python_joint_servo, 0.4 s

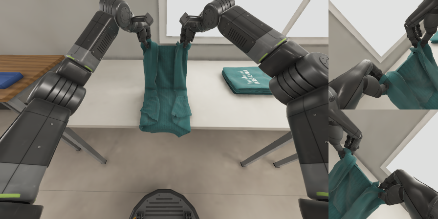R joints 106 21 -79 57 71 -51 21, 752 -98 1104, 35 13 -93, 87 31 38, 1, tips 14 36 125, 23 52 126, 1 52 127, -13 48 122, -28 49 109. L joints 95 13 -51 54 51 -62 12, 755 79 1101, 34 -13 -93, -87 32 -37, 0, tips 15 -34 124, 21 -49 125, 3 -48 126, -13 -47 121, -28 -48 109. Torso joints 225. Base. Head 0 42. Camera 132 0 1309, 66 0 -75, 0 -100 0
right.servo_j([1.852, 0.371, -1.380, 0.987, 1.245, -0.882, 0.363])
right.gripper.move(0.001)
right.move_thumb(0.014, 0.036, 0.125)
right.move_index(0.023, 0.052, 0.126)
right.move_middle(0.001, 0.052, 0.127)
right.move_ring(-0.013, 0.048, 0.122)
right.move_little(-0.028, 0.049, 0.109)
left.servo_j([1.654, 0.230, -0.884, 0.939, 0.894, -1.082, 0.218])
left.gripper.move(0.000)
left.move_thumb(0.015, -0.034, 0.124)
left.move_index(0.021, -0.049, 0.125)
left.move_middle(0.003, -0.048, 0.126)
left.move_ring(-0.013, -0.047, 0.121)
left.move_little(-0.028, -0.048, 0.109)
torso.move(0.225)
base.move(0.000, 0.000, 0.000)
head.move(-0.002, 0.734)

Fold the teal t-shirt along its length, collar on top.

right.servo_j([1.809, 0.494, -1.402, 1.255, 1.102, -0.861, 0.567])
right.gripper.move(0.000)
right.move_thumb(0.019, 0.072, 0.108)
right.move_index(0.019, 0.031, 0.116)
right.move_middle(0.005, 0.040, 0.120)
right.move_ring(-0.012, 0.047, 0.122)
left.servo_j([1.542, 0.336, -0.886, 1.217, 0.819, -1.098, 0.363])
left.move_thumb(0.019, -0.068, 0.108)
left.move_index(0.018, -0.029, 0.116)
left.move_middle(0.005, -0.038, 0.120)
left.move_ring(-0.013, -0.046, 0.121)
